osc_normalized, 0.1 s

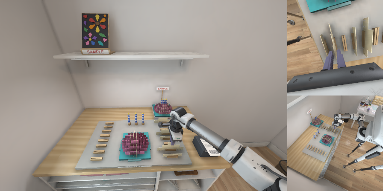R 637 -197 104, -1 0 -100, 100 0 -1, 12. Base. Camera 261 -3 655, 87 -3 -49, -4 -100 0

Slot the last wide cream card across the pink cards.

[0.000, 0.000, 0.000, 0.000, 0.000, 0.000, 0.99, 0.000, 0.000, 0.000]
